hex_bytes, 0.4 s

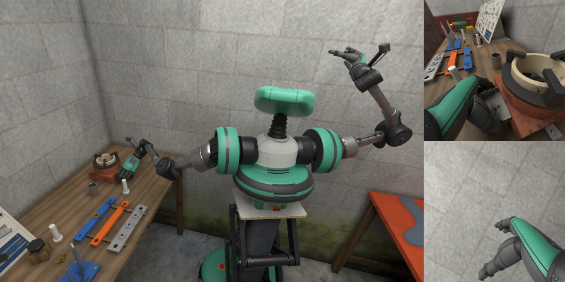R 530 99 936, -51 -25 82, 85 -3 52, 96, tips 15 -12 123, 21 106 124, 4 106 125, -13 107 122, -28 104 102. L -488 840 998, -49 86 12, 25 1 97, 78, tips 15 -1 124, 21 -94 126, 4 -94 125, -13 -94 122, -28 -101 104. Base. Camera 871, 3 51 86, 100 -5 0

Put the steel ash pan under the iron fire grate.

8008008008008008000008008008008008008008008008008008008008008008007FC7FD81080080080020C7FD8897FD7FF7B77FD7FF7B28007FE7C37FA7F87E37F2800800800
